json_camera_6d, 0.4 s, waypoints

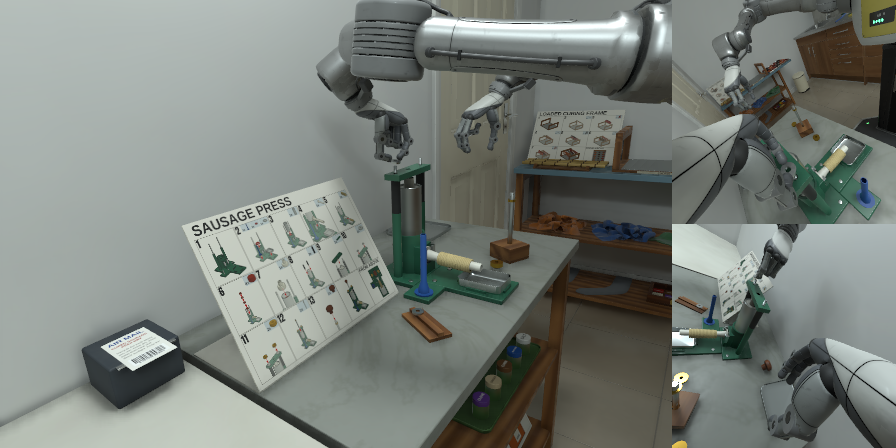R 403 -219 1223, 7 96 29, -99 9 -6, 53, tips 13 16 134, 26 85 135, 7 86 136, -11 44 71. L 133 -147 991, 15 97 19, -84 22 -49, 7, tips 17 -34 122, 19 -65 124, 7 -49 68, -11 -47 61. Base. Camera 1202, -7 -95 -30
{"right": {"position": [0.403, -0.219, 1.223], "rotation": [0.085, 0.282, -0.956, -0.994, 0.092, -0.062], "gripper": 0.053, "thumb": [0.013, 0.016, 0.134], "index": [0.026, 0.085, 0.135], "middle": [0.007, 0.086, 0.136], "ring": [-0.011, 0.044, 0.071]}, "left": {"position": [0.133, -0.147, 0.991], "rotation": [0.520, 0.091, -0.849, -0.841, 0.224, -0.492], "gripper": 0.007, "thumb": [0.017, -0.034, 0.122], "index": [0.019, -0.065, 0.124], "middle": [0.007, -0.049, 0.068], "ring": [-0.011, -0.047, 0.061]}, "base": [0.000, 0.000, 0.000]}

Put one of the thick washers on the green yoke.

{"right": {"position": [0.404, -0.219, 1.222], "rotation": [0.085, 0.282, -0.956, -0.994, 0.092, -0.062], "gripper": 0.053, "thumb": [0.013, 0.017, 0.134], "index": [0.026, 0.085, 0.135], "middle": [0.007, 0.086, 0.136], "ring": [-0.011, 0.044, 0.072]}, "left": {"position": [0.133, -0.144, 0.992], "rotation": [0.512, 0.037, -0.858, -0.841, 0.226, -0.491], "gripper": 0.000, "thumb": [0.018, -0.042, 0.120], "index": [0.020, -0.058, 0.120], "middle": [0.007, -0.049, 0.068], "ring": [-0.011, -0.047, 0.061]}, "base": [0.000, 0.000, 0.000]}
